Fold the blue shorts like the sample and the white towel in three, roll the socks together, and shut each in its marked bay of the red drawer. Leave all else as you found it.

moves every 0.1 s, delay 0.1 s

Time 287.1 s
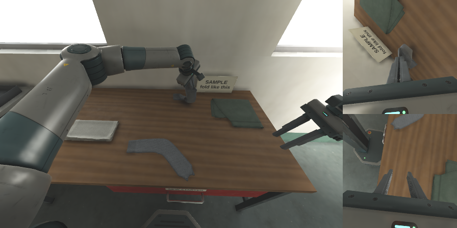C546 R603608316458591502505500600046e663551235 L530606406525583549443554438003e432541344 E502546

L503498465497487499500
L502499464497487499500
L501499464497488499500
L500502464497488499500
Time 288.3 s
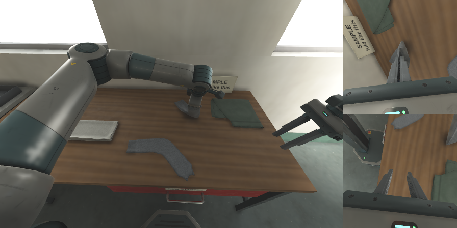C546 R603607316458591502505500600046e662550236 L530613376511586549472550418003e438540344 E502546

hold
L499500497
hold
hold
hold
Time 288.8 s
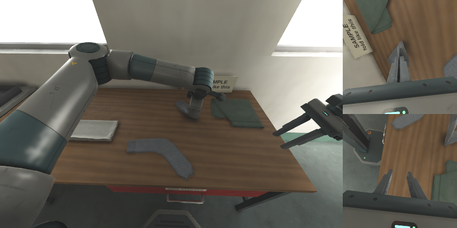C546 R603608316458591502505500600046e663551236 L530614375511587549472550418003e438541344 E502546

hold
L497504496
L494510492500501499500
L491519487499503499500
L489525484498504499500
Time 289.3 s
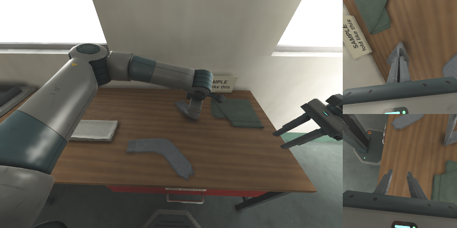C546 R603608316458591502505500600046e662551236 L529617373512587549471550418003e437543344 E502546

L488529482498505499500
L487531480498505499500
L487531480498506498500
L486531480498506498500
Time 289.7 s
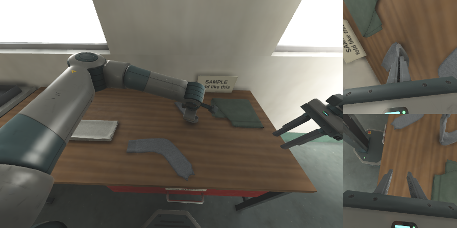C546 R603608316458591502505500600046e663551236 L525627367516587546467549419003e431550344 E502546

L486531480498505499500
L486531480498505499500
L486530479498504500500
L485530480497503500500
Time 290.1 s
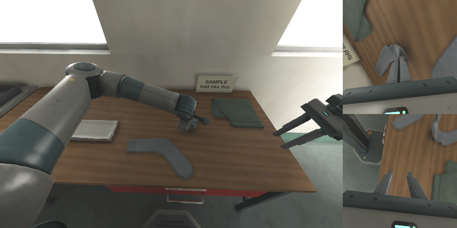C546 R603608316458591502505500600046e663551236 L521637361520588543463547420003e426557344 E502546

L484530480497503501500
L485530480e491518497
L484530479498502501500
L485529480498502501500
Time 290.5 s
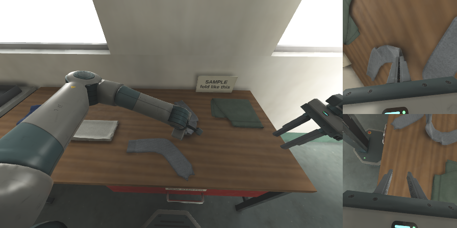C546 R603608316458591502505500600046e663551236 L516648355520589540460545420003e422564343 E502546

L486525482498502501500
L489519487498502501500
L493512491
L496505496
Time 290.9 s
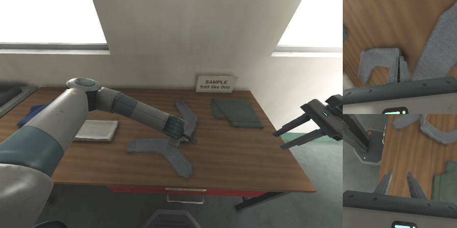C546 R603608316458591502505500600046e663551236 L512656350520590538458543420003e420569342 E502546

hold
hold
L499499499500500500527
hold
hold
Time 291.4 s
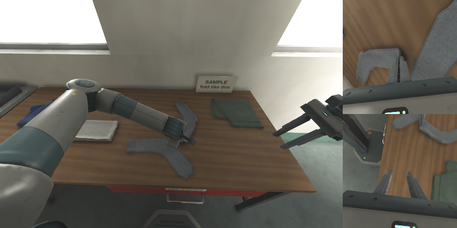C546 R603608316458591502505500600046e663551236 L512656350520591537458542420030e419569342 E502546

hold
hold
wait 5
L496491496499497500522
L494482493498494501500
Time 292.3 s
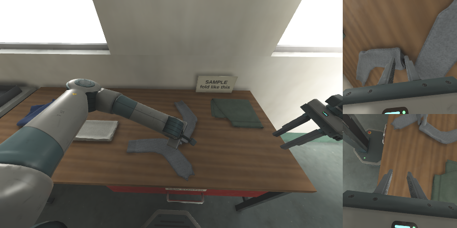C546 R603608316458591502505500600046e663551236 L511655349519591537459542419051e419569342 E502546

L493471484497490501500
L493466477495487502500e511481504
L496469474494484502500e514482505
L498475476493482501500
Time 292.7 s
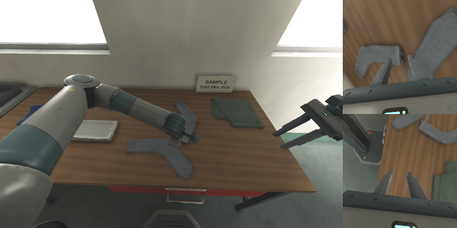C546 R603608316458591502505500600046e663551236 L510645343512593535471537412052e421563343 E502546

L500481477493481501500
L502483476492480501500
L503484474492480501500
L505484472492480501500
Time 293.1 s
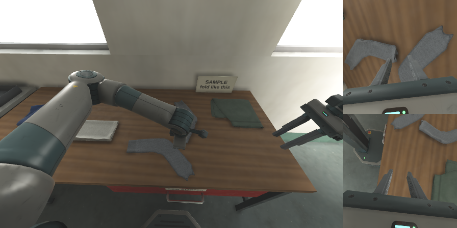C546 R603608316458591502505500600046e663551236 L510639335504596528492528404052e428562343 E502546

L505486471493480501500
L506488471493480501500
L505492472493480500500
L506495473493480500500
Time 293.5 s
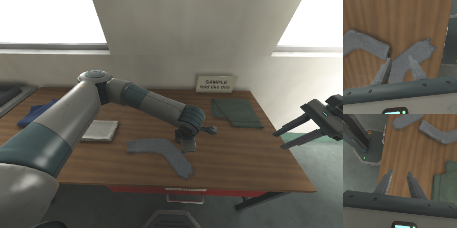C546 R603608316458591502505500600046e662551236 L512636326498598520514520403052e435563344 E502546

L505498473494480499500
L506501472495480499500
L506504472495479498500
L507508472495479498500
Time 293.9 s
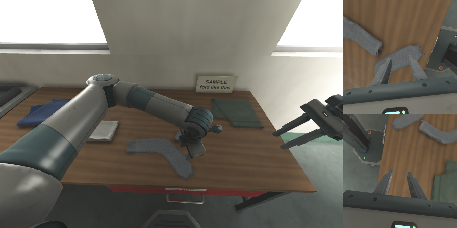C546 R603608316458591502505500600046e663551236 L514636318495599514534515407052e440567343 E502546

L507511473496479498500
L507514474496480498500
L505514478496483498500
L504512483497487498500
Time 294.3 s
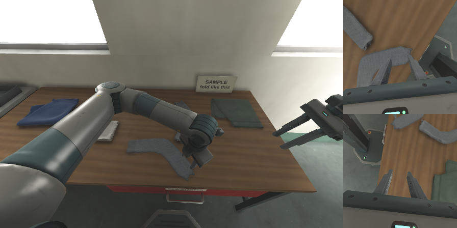C546 R603608316458591502505500600046e662551236 L517641309495600508555509417052e444574342 E502546

L502508490498492499500
hold
hold
L499499498
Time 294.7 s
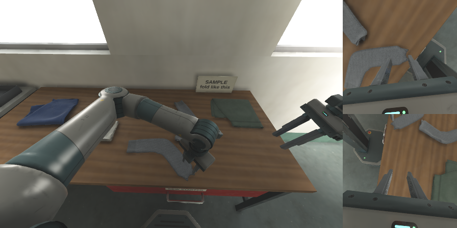C546 R603608316458591502505500600046e663551236 L517643307495600506561507421052e445577341 E502546

hold
hold
L499514499500500499500
L499528499
L498541499
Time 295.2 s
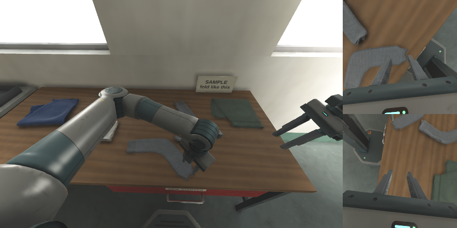C546 R603608316458591502505500600046e662551236 L517645307496600505561507421052e444579340 E502546

L498541499e496524493
L498530499e498515495
L499515499501499499500
hold
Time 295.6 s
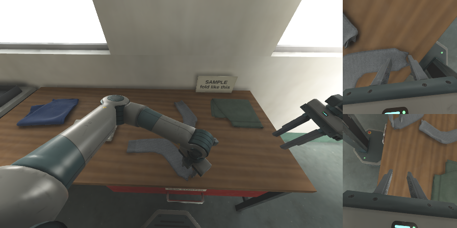C546 R603608316458591502505500600046e663551236 L517657307496600505561507421052e443585338 E502546

hold
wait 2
L499500500
L499501500
L499502499
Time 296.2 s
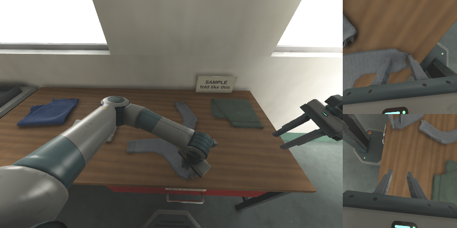C546 R603608316458591502505500600046e663551236 L517658307496600506561507421052e443586338 E502546

L499503499
L499503499
L499503500
L499502500
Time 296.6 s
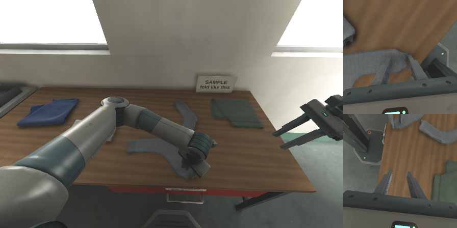C546 R603608316458591502505500600046e663551236 L517659307496600506561507421052e443586338 E502546

L499502500
L499502499
L499503499
L499503499
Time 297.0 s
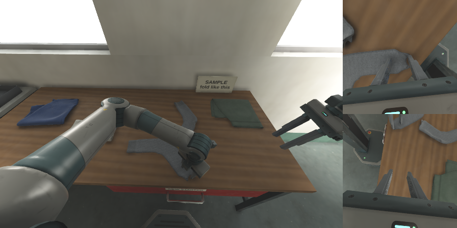C546 R603608316458591502505500600046e663551236 L517660307497600506561507421052e442587338 E502546

hold
L499502500
hold
hold
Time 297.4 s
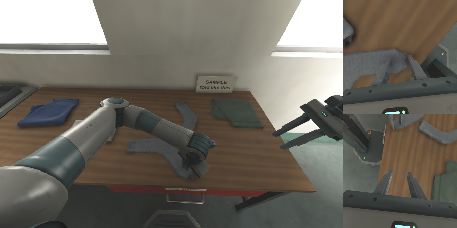C546 R603608316458591502505500600046e663551236 L517660307497600505561506421052e442587338 E502546

L499501499
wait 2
L499501499500500501490
L499501499500500501490
L499502500500500501490
L499501500501500500490
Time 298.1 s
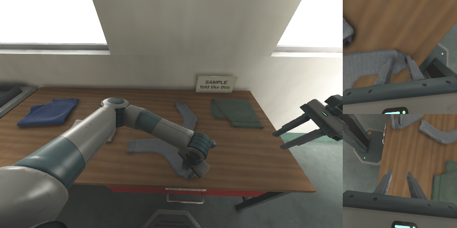C546 R603608316458591502505500600046e663551236 L517660307496600505561506421033e442587338 E502546

L499501500501500500490
L498502500501500500490
L498501500500500500490
L498501500500500500490
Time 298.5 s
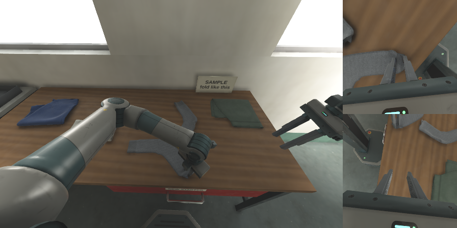C546 R603608316458591502505500600046e663551236 L517660307497600506561507421013e442587338 E502546

L499501499500500500493
L499501499500500501494
L499502499500500501495
hold
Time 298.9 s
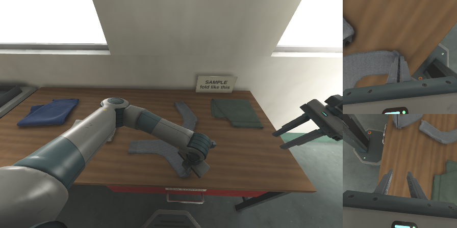C546 R603608316458591502505500600046e663551236 L517660307496600506561507421004e443587338 E502546

L499501499
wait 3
L499502499
hold
L499501499
hold
hold
L499502499
hold
L499501499
hold
hold
L499502499
hold
hold
L497489502
L494479504
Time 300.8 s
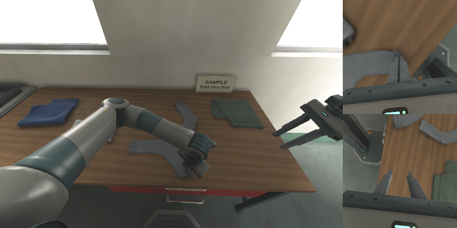C546 R603608316458591502505500600046e663551236 L517659307496600506561507421003e443587338 E502546

L493469506
L492465506
L492464506
L492466507
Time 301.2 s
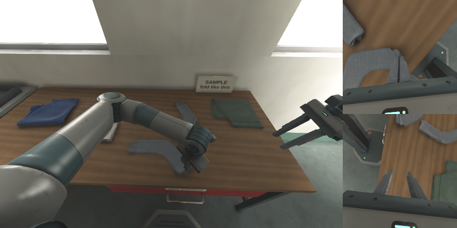C546 R603608316458591502505500600046e663551236 L515649310496600506561507421003e440580340 E502546

L494476504
hold
L498495500
hold
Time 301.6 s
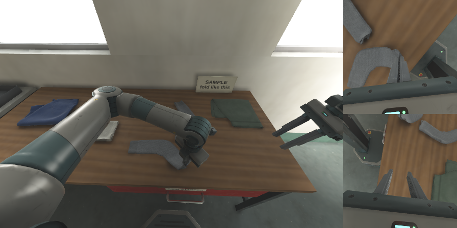C546 R603608316458591502505500600046e663551236 L513643311496600505561507421003e439576341 E502546

hold
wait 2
L495494503
L490486507501501500500
L483476513502501501500
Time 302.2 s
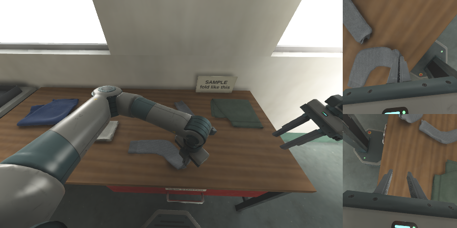C546 R603608316458591502505500600046e662551236 L513642311496600506561507421003e437575342 E502546

L478468517
L475463520502500502500
L475461522502500502500
L474461522503500502500
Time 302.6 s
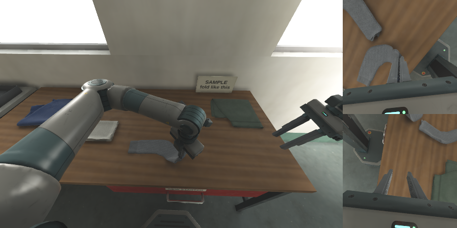C546 R603608316458591502505500600046e663551236 L506632317495600508560509421003e430566343 E502546

L474461522503500502500e475464501
L474461521503501502500e475452500
L474461522503500503500e476448498
Re500500502 L474461522e475454496
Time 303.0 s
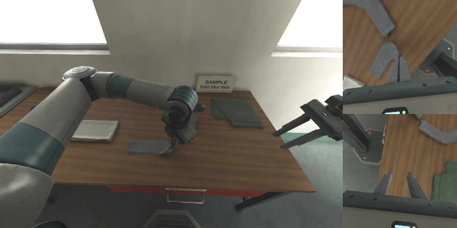C546 R603608316458591502505500600046e663551236 L498620325493599511560513421003e421551343 E502546

L474461522502500502500
L474460522502501502500
L473461522503502502500
L473461521502502502500e475461488
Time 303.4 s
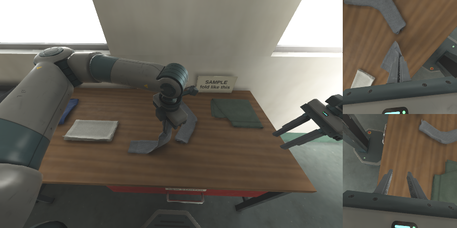C546 R603608316458591502505500600046e663551236 L490607333491599513559516421003e412540341 E502546

L473461520502502502500e474458486
L473461519502502502500
L473461519502502501500
L472461520503502502500
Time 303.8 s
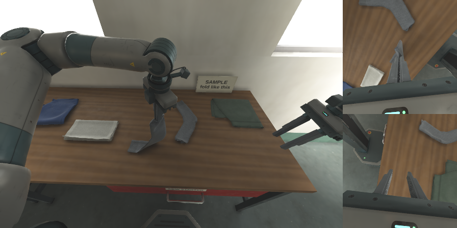C546 R603608316458591502505500600046e663551236 L482594340489598516556519420003e403528337 E502546

L472461521503502502500e476473484
L473461521503503502500e479465481
L475461522502503502500e481468482
L480461526503505502500
